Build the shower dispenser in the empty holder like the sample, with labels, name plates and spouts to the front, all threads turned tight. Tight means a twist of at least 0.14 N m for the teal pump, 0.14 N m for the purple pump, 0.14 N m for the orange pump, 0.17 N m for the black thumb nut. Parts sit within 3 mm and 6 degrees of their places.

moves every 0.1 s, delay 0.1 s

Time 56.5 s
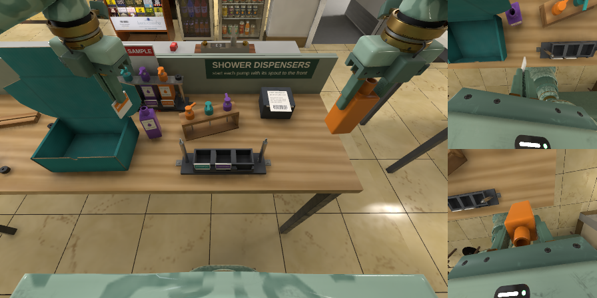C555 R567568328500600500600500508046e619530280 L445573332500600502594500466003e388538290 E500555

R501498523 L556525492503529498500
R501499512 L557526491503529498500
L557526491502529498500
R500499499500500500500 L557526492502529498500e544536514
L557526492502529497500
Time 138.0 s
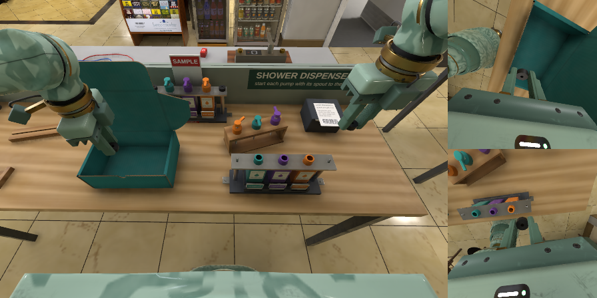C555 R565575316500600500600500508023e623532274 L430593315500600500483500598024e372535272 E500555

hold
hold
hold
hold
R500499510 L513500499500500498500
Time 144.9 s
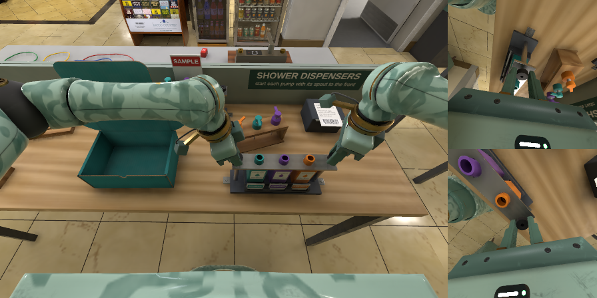C555 R569605313499600499548501588023e626552268 L508605315537593506485500599024e415552304 E500555

hold
hold
R500503499
R500506499
hold
R500502500
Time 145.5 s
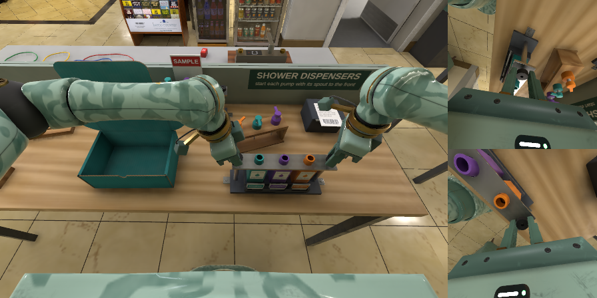C555 R569606313499600499548501588023e626553268 L508605315537593506485500599024e415552304 E500555

hold
hold
L500502499500500501511
hold
hold
hold
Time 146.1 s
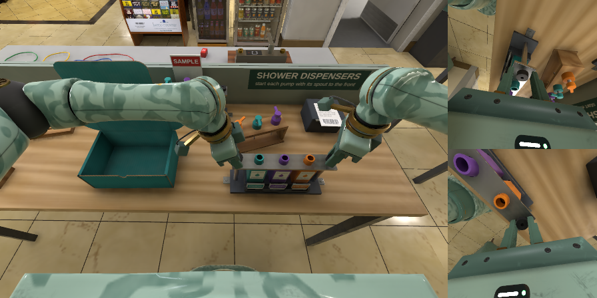C555 R569606313499600499548501588023e626553268 L508605315536593506485499599035e416552304 E500555

L500499501499494501500
L500499502499482504500
L500499502498473506500
L499500502497470507500
L499500502496470507500
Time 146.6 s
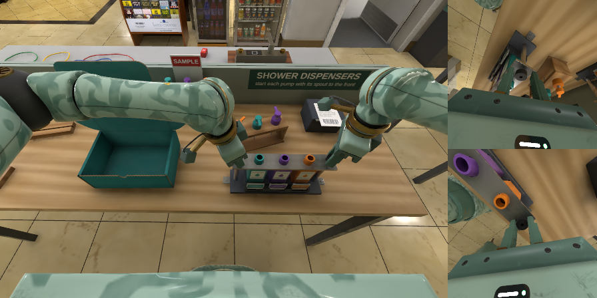C555 R569606313499600499548501588023e626553268 L508605316526596514452500588035e421546306 E500555

L500500501496470506500
L500500500495470505500
L499500500494470505500
L500500500494470504500
L500500499494470504500
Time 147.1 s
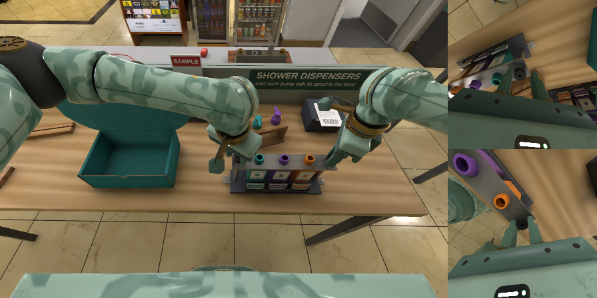C555 R569606313499600499548501588023e626553268 L507605316508599514413500549035e431538308 E500555

L500500499493470503500
L501500499493470502500e511494500
L501500498493470501500
L502500498493470500500
L502499499494477500500
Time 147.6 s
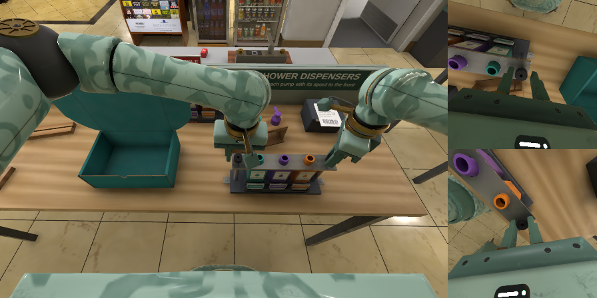C555 R569607313499600499548501588023e626553268 L508606315500600503400500495035e437534309 E500555

L501499500497489500500
L500500500499497500465
L500500500500500500500
hold
hold
hold
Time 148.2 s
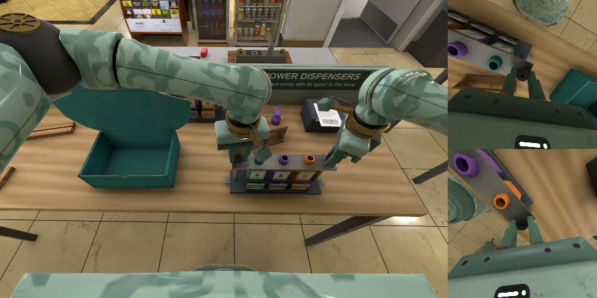C555 R569607313499600499548501588022e626553268 L508606315500600500401500485024e438533309 E500555

hold
R500502500500524501500 L500500500500524500500
R500502500500547501500 L500500500500548500500
R500501500500557501500 L500500500500557499500
R500501500500558501500 L500500500500557499500
R500501500500558502500 L500500500500557500500e496520499
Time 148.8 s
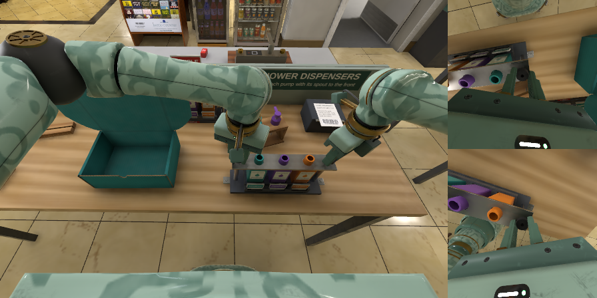C555 R569607313499600501595501530022e626551268 L508606315500600500418500558024e437539309 E500555

R500501500500558502500 L500500500500557500500
R500500500500558502500 L500500500500557499500
R499500500500558501500 L500500500500558499500
R499500500500558501500 L500500500500558500500
R500499500500558501500 L500500500500557500500e500519497
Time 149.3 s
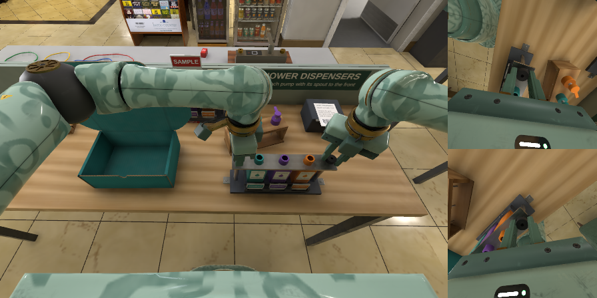C555 R569607313500600501572501431022e626549268 L508606315500600500511500599024e436549308 E500555

R500499500501558501500 L500500500500557500500
R500499500501557501500 L500500500500557500500
R500499500501557501500 L500500500500558499500
R500500500501558501500 L500500500500558499500
R500500500501558501500 L499500500500557500500e502519495
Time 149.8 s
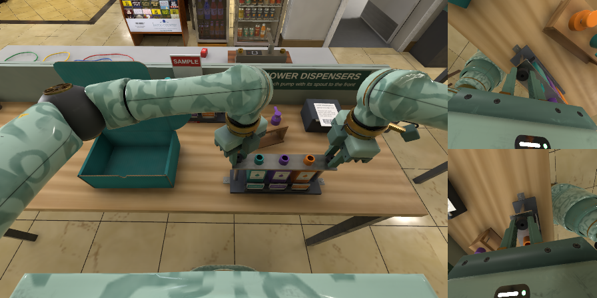C555 R569606313502600501474501403022e626546269 L508606315500600500593500538024e436557306 E500555

R500500500500557501500e500492502 L500500500500557500500
R500500499500557501500 L500500500500558500500
R500500499500558501500 L500500500500557499500
R500500499500558501500 L500500500500557499500
R500500499500557501500 L499500500500558500500e504519493
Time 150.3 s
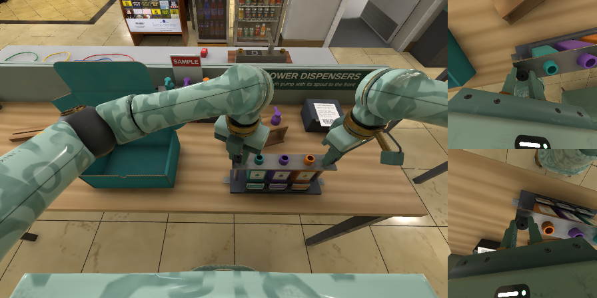C555 R569607313502600500403502476022e626543271 L508606315500600500578500438024e438566303 E500555

R500500499500557501500 L499500500500558500500
R500500499500558501500 L499500500500557499500e502511495
R500500499500558501500 L499500500500557499500
R500500499500554501500 L499500500500553500500
R500500499500534501500 L499500500500534500500
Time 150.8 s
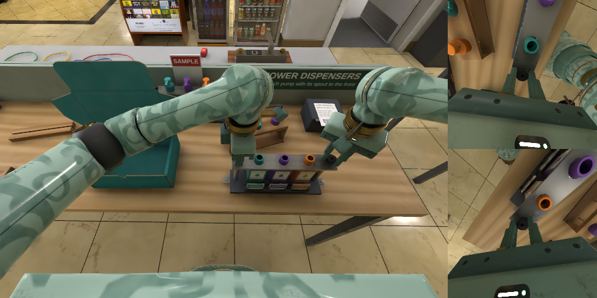C555 R569606313501600498431502572022e625540271 L508605315500600500485500401024e440573300 E500555

hold
hold
hold
R499500499500500500512 L499500500500500500511
hold
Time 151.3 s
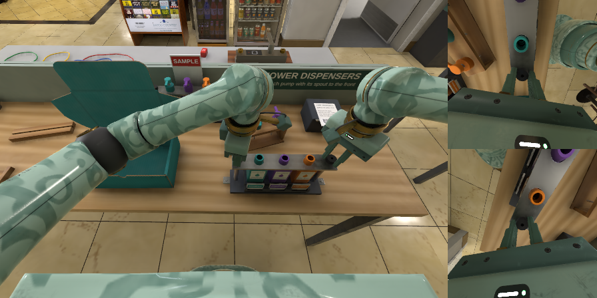C555 R569606313501600498439502579035e626540271 L508605315500600500474500403034e441574299 E500555

R500499500
R500499500
R500499500501487500500 L500500499500487500500
R500499500501464500500 L500500500500464500500
R500499500500448500500 L500499500500447500500e495485507
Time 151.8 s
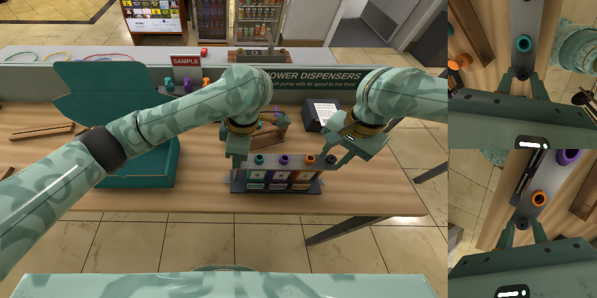C555 R569606313501600499422501562034e626541271 L508606315500600500498500400035e439571300 E500555

R500500499500443500500 L500499499500442500500
R500500499500442499500 L500500499500442500500
R500500499500442499500 L500500499500442500500e496484507
R499499500500441500500 L500499500500442500500
R500499500500441500500 L500499499500442500500
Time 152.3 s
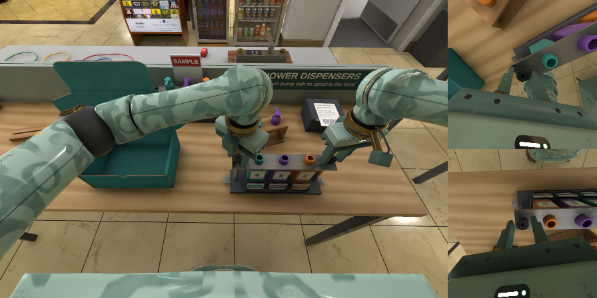C555 R569606313501600500408501461034e626544270 L508606315500600500587500451035e437563304 E500555

R500499500501442500500 L500499499500442500500e498485505
R500500500501442499500 L500499499499442500500
R500500499500442499500 L500500500499442500500
R499499500500442499500 L500499500500442500500
R500500500500442499500e500501499 L500499499500442500500e499485503
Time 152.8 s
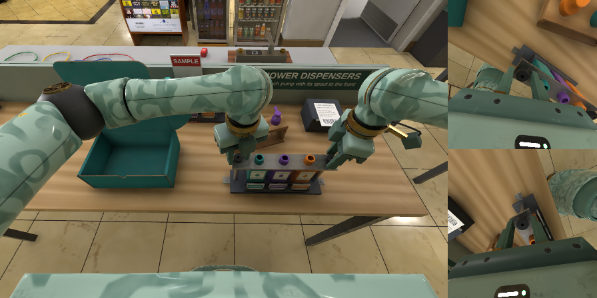C555 R569606313501600501492501400034e626546269 L508606315500600500584500554035e436553307 E500555

R500500499500442499500 L499499499500442500500
R500500499500442500500 L499500500500442500500
R500500499500441500500 L500500500500442500500
R500499500500441499500 L501499499499442500500
R500499500500442499500 L500499499499442500500e502485502
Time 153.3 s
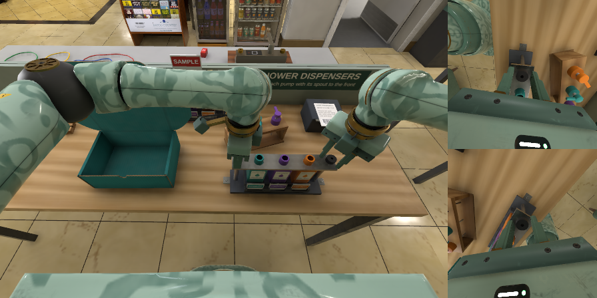C555 R569606313500600500584500446034e626549268 L508606315500600500492500600035e436544308 E500555

R500500500500442499500 L500499500500442500500
R500500499500442499500 L500499500500442500500
R500499499500455499500 L500499499500455500500
R499499499500478500500 L499500499500477500500
R500500500500494500466 L499500499500494500465
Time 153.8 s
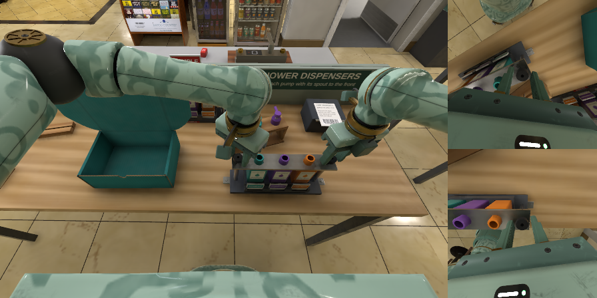C555 R569606313500600500596500527034e626551269 L508606315500600501420500560035e437537309 E500555

R500500500
hold
L500499500
hold
hold
hold
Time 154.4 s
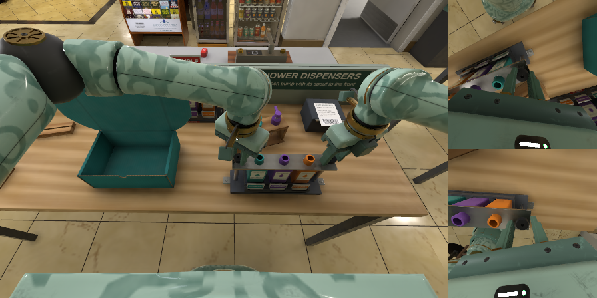C555 R569606313500600500596500527024e626551268 L508606315500600500420500560023e437537309 E500555

hold
R500499500500513500500 L500499500500513500500
R500499500500536501500 L500499500500536500500
R500500500500552501500 L500499500500552500500
R500500500500557501500 L500499500500557500500e498519499
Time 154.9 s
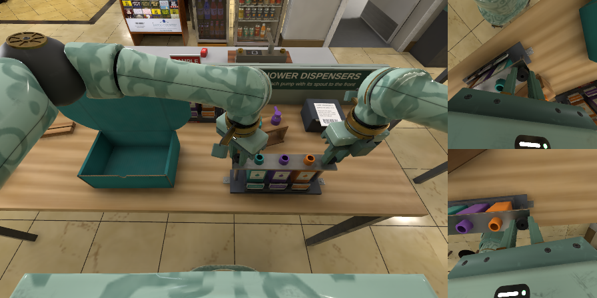C555 R569606313500600500600500493024e626550269 L508606315500600500445500584023e436541308 E500555

R500500500500558501500 L500499500500558500500
R500500500500559501500 L500499500500558500500
R500500500501559501500 L500499499500558500500
R500500500501558501500 L500499499500558499500
R500500500500558501500 L500499499500558499500e500519496
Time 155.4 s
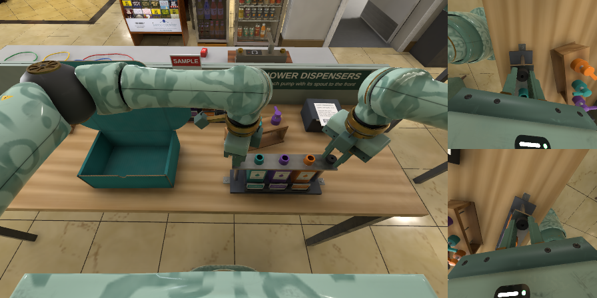C555 R569606313500600500541500409024e626547269 L508606315500600500548500588023e436550307 E500555

R499500500500558501500 L500499499500559500500
R499500500500558501500 L500499499500559500500
R499500500500558501500 L500499499500558500500
R499500500500559501500 L500499499500558500500e502518495
R499500500500559501500 L500499499500558499500
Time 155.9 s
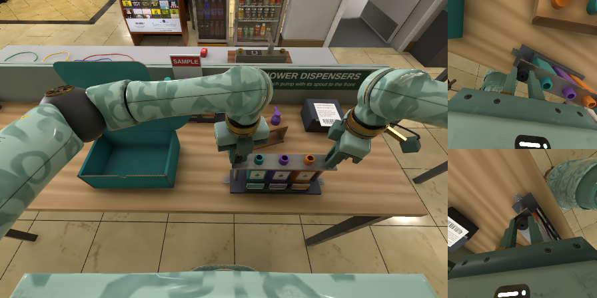C555 R569607313500600500439500421024e626545269 L508606315500600500600500499023e436559305 E500555

R500500500500558501500 L500499499500558499500
R500500500500558501500 L500499499500559500500e504517494
R500500500500558501500 L500499499500559500500
R500500500500558501500e500492501 L499499499500558500500
R500500500500558501500 L499499499500558500500
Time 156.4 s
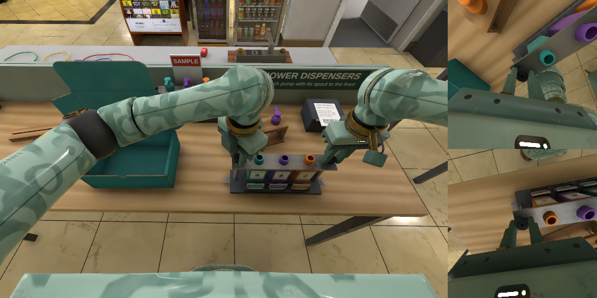C555 R569606313500600500401500517024e626542270 L508606315500600500546500411023e439568302 E500555

R500500500500559501500 L499499499500558500500e506517491
R500500500501546501500 L499499499500545500500
R500500500501522500500 L499499499500522500500
L499498499500506500500
hold
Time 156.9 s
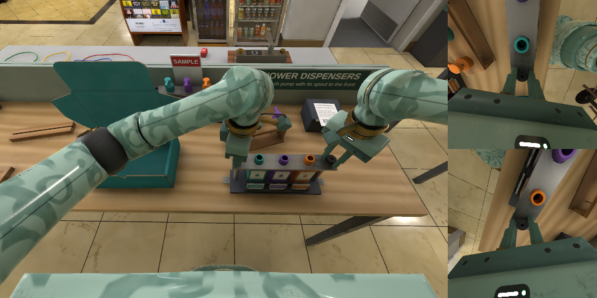C555 R569607313500600500439500579024e626540270 L508606315500600501474501403023e441574299 E500555

R500500500500500500500
hold
hold
R500500500501500500511 L499498499500500500513
hold
hold
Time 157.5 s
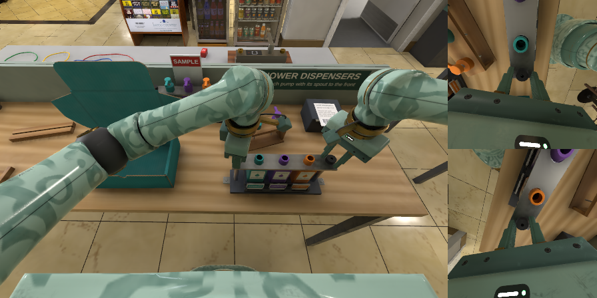C555 R569607313500600500439500579035e626540270 L508606315500600501474501404036e441574299 E500555

L500500500
R499499500500487500500 L500500500499486500500
R499499499500464500500 L500500499500464500500
R500499499500447499500 L500500499500448500500e495486507
R501500499500442499500 L500499499500442500500
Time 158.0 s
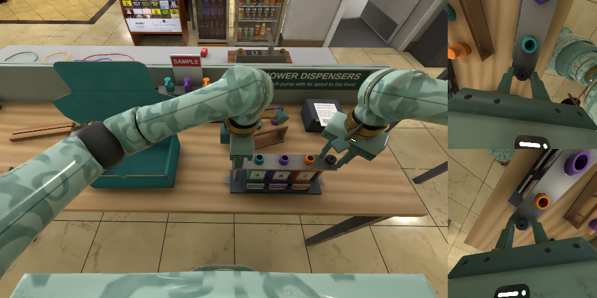C555 R569607313500600500410500545035e626541270 L508606315500600500519500402036e439570301 E500555

R500499500500442499500 L500499500500441500500e495485507
R500500500500442499500 L500499500500442500500
R499500500500442499500 L500500500500442500500
R500499500500442499500 L500499500500442500500
R500499499500442500500 L500499500500442500500e497486504
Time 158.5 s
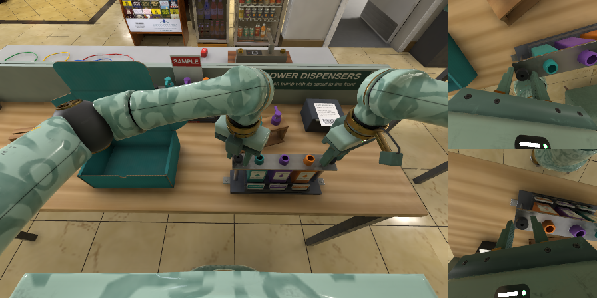C555 R569607313500600500419500442035e626544270 L508606315500600500596500471036e437560305 E500555

R500500499500442500500 L499499499500442500500
R500500500501442499500 L499500499500442500500
R500500500501441499500 L500499500500442500500
R500499499500441499500 L500499500500442500500
R500499499500442499500 L500499499500442500500e499486503
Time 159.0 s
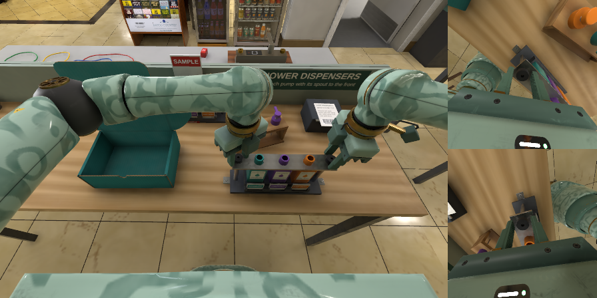C555 R569607313500600500514500401035e626547269 L508606315500600501571500571036e436551307 E500555

R500500499500442499500 L500500499500442500500
R499499500500442500500 L500500500499442500500
R500499500500442500500 L500499500500442500500
R500500500501442499500 L500499500500442500500
R500500499501442499500 L500499499500442500500e500485501
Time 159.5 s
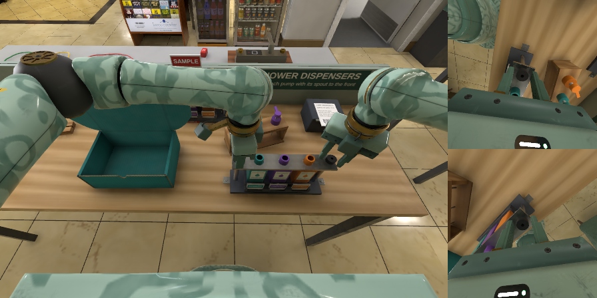C555 R569607313500600500594500465035e626550269 L508606315500600500471500596036e436542308 E500555

R500499499500442499500 L499499499500442500500
R500499499500455500500 L499499499500455500500
R500500500500478500500 L500499500500478500500
R500500500500494500465 L500500500500494500465
L500500500
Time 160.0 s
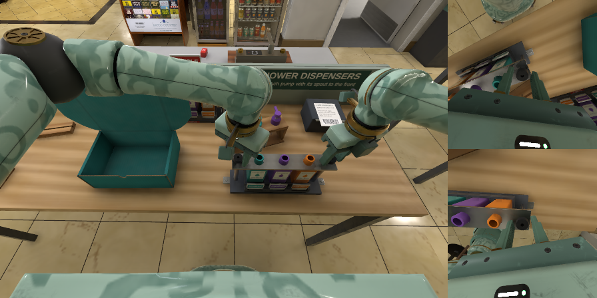C555 R569607313500600500596500528022e626551268 L508606315500600500420500560024e437537309 E500555

hold
hold
R500499500500513500500 L500500500500513499500
R500499500500536500500 L500500499500536499500
R500499500500553501500 L500500499500553500500
R500499500500558501500 L500500499500558500500
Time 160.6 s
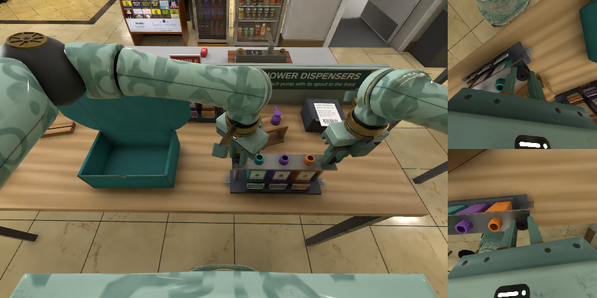C555 R569607313500600500600500493022e626550268 L508606315500600501445499583024e436541308 E500555

R500499500500558501500 L500500499500558500500e497521498
R500499500500558501500 L500500499500558500500
R500499500500558501500 L500500499500558500500
R500499500501558501500 L500500499500558500500
R500499500501559501500e501492500 L500500499499559500500
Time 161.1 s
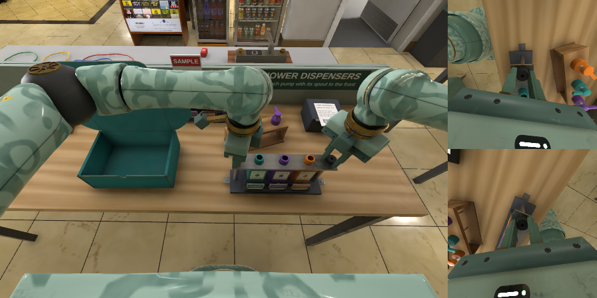C555 R569607313501600500541499409022e626548269 L508606315500600501547500588024e436550307 E500555

R500500500501559501500 L500500499500559500500
R500500500501558501500 L500499499500558500500e501519496
R500500500501558501500 L500499499500558500500
R500500500501559501500 L500499499500558500500
R500500500501558501500 L500499499500558500500
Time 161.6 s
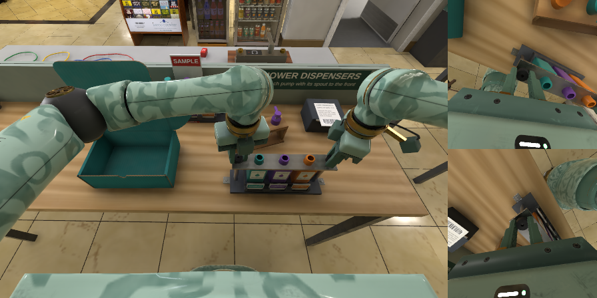C555 R569607313501600500439500421022e626544269 L508606315500600501600500499024e437559305 E500555

R500500500501558501500 L500499499500559500500e503518494
R500500500501558501500 L500499499500559500500
R500500500500559501500 L500499499500558500500
R500500500500559501500 L500499499500558500500
R500500500501558501500 L500499499500558500500e506517492
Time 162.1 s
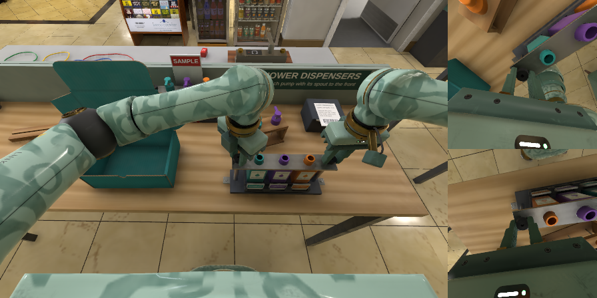C555 R569607313501600499402501517022e626542270 L508606315500600501546501411024e438568302 E500555

R500500500501558501500 L500499499500558500500
R500500500501545501500 L500499499500545500500
R500500500501522501500 L500499499500523500500
R500500500501506501500
hold
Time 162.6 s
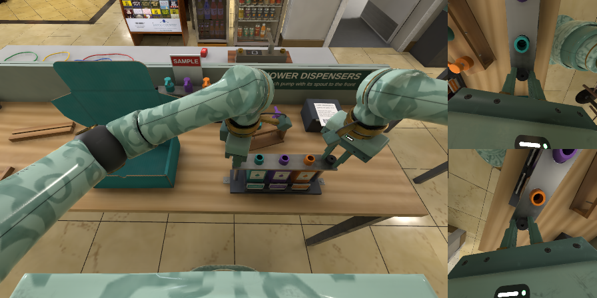C555 R569607313501600499439501579022e626541270 L508606315500600500474500404024e441573299 E500555

hold
R500500500501500501513 L500499499500499500511
hold
L499499500500500500500
L499500500
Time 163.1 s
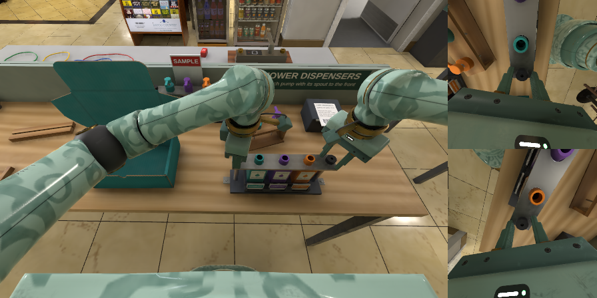C555 R569607313500600500439500579035e626541270 L508606314500600500474500403035e440573300 E500555

R499499500500487500500 L500500500500487500500
R499499500500464499500 L500500499500464500500e497492504
R500499499500447499500 L500499500500448500500
R500500499500442500500 L500500500500442500500
R500500500500442500500e500501499 L500499500500442500500e495485507
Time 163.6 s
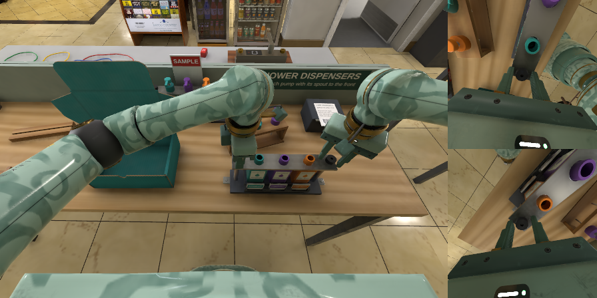C555 R569607313500600500406500534035e626543270 L508606315500600500529500404035e439567302 E500555

R500499500501442499500 L499499499500442500500
R500499500501442499500 L500499499500442500500
R500500499500442499500 L500499500500442500500e496485505
R500500499500442499500 L500500500500442499500
R500499500500441499500 L500500499500442499500
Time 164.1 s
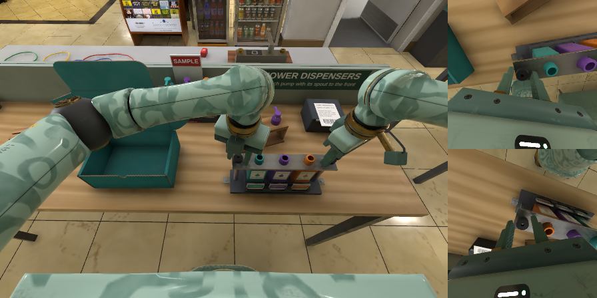C555 R569607313500600500425500433035e626544269 L508606315500600500598500481035e436559305 E500555

R499499500500442499500 L499499499500442500500
R499500499500442500500 L500499500499441500500
R500500499500442500500 L500500500499442500500e500486503
R501500499501442499500 L500500499500442500500
R500499500501441499500 L500499499500442500500
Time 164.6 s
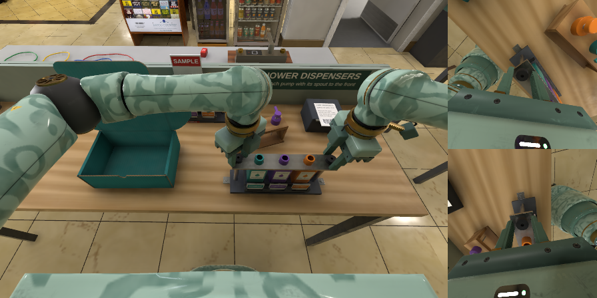C555 R569607313500600500523500403035e626547269 L508606315500600500563500578035e436550307 E500555

R500499500500441499500 L500499500500442500500
R500500500500442499500 L500499500499442500500
R500500499500442500500 L500499499499442500500e501487501
R500499499500442500500 L500499499500442500500
R500499499501442499500 L499500500500442500500
